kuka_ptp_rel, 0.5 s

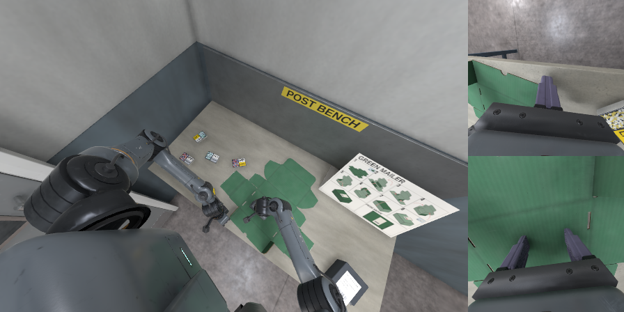R joints 37 6 -84 63 -58 -44 127, 344 12 15, 1 0 -100, -8 100 0, 70. L joints 20 44 -91 105 -21 -38 115, 177 90 30, 3 -34 -94, -7 94 -34, 0. Torso joints 632. Base. Camera 199 45 942, 26 30 -92, 76 -65 0

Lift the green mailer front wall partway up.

L: PTP_REL {A1 1.99, A2 1.05, A3 2.97, A4 3.78, A5 -6.60, A6 -1.41, A7 4.54}
